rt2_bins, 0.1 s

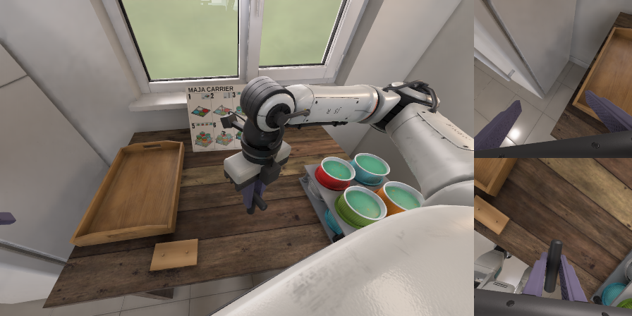R 319 -156 181, 0 1 -100, 18 -98 -1, 23. L 434 404 232, 48 20 -85, 39 -92 0, 128. Base. Camera 144 -33 547, 64 -29 -72, -41 -91 0

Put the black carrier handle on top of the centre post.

0 126 107 134 128 128 144 231 128 128 128 128 128 128 0 128 128 128
